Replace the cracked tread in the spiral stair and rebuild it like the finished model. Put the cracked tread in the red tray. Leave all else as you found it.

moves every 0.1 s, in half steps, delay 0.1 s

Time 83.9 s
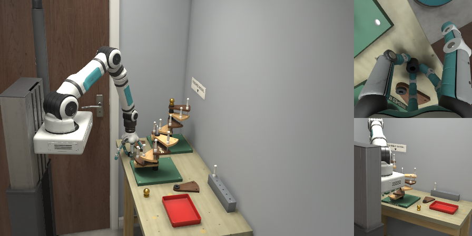C522 R448755718501600499467501594033t500475646i593470644m515519646r486519646l407469644e424602679

R498494499i514495489m503505501r499502501l485495489
R498476499i508498493
R499454497t500501501i508497493m500501501l492498494
R499424497502500501500t500504500m497497500r502497500
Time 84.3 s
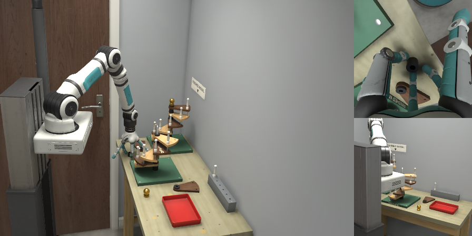C522 R448751718501600499467501594042t500473647i607465634m518525647r484523647l389464631e423598677

R499402497504498502500t500505500m495493500r503495500
R499392497504498502500t500505500m497496500
R499390497503498503500t500504500i501500499m497496500r503496500
R502392496503500503500t500502499m499498499r502498499
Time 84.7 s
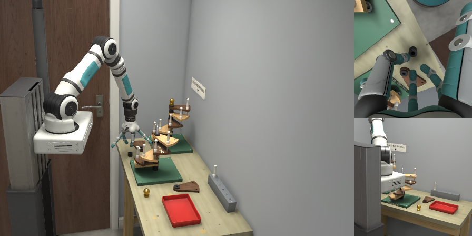C522 R448732718501600502466499594031t500478647i612463630m515520647r486519647l388464630e418583667

R506394492503500503500t500508496i499501501m495493497r505493496l501500501
R512400483503498503500t500500501i501500499m499498500r501499500l499499499
R518406477503498503500t500502499i499500500m498498499r502498499
R525412467503498503500t500508496i496501504m496494497r504494497l502501502
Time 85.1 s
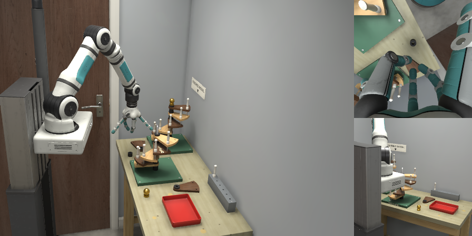C522 R450710716498600504465495594022t500482646i612464630m512516646r489515645l388464630e413571654

R532418459504498502500t500498501i501500499m500500501r499502501l499500499
R541426450504500502500
R547432442503500503500
R554438434503498503500
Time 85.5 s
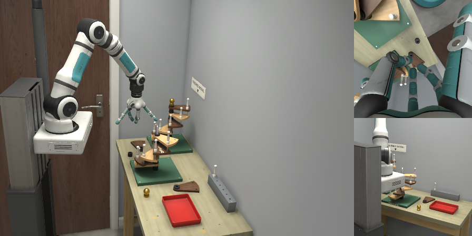C522 R458693707496600507465492593022t500481646i610465632m511515646r489516646l389464631e410564641

R558442429503498503500i502499498l498499498
R562448426503500503500
R563454424504500502500
R563462423504498502500i504499496
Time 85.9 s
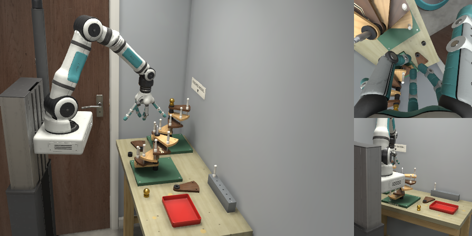C522 R471681692494599510464488593024t500480647i609465633m512516646r488517646l388463630e410561631

R566470422
R568478418501500503500
R568482418503500503500i502499498
R568486416504498502500
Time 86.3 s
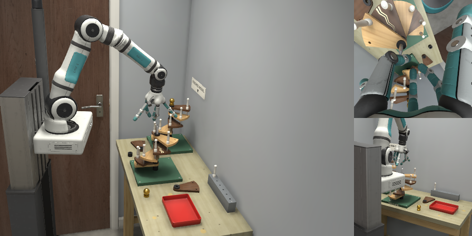C522 R485676675491599512463485592024t500480647i609465632m512516646r488517646l387463629e414561626

R568490416502498501500
R561496424502498501500i504499496
R551504437502500501500
R532516459502500501500
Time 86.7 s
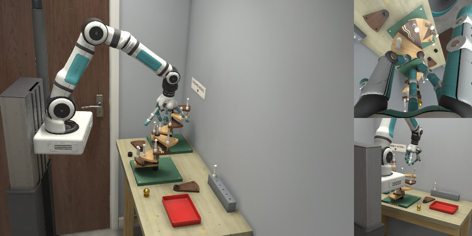C522 R501675658490598515463482591024t500480647i609465632m512516646r488517646l387463629e422563622

R516522478
R504516491500500500500
hold
hold
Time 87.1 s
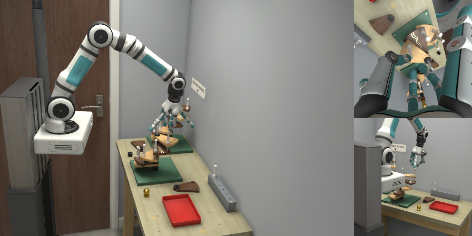C522 R503678655489598516463481591024t500480647i610465632m512516646r488517646l387463629e425565622

hold
R498518499
R501540498
R501548498
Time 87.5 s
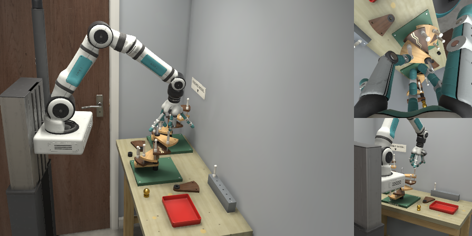C522 R503681655489598515463482591024t500480647i610465632m512516646r488517646l387463629e427566623

R499542497
R496524498
hold
R497498497
